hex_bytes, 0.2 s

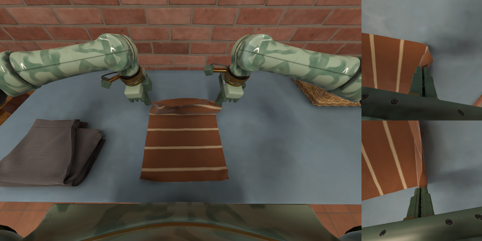R 154 362 336, -11 99 13, 0 -13 99, 2. L -134 361 336, 10 99 13, 1 -13 99, 2. Base. Head 0 56. Camera 497, 0 83 56, 100 0 0

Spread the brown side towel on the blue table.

8007FC7FD800800800FE27FF7FC7FD800800800FFF5727EB805800800
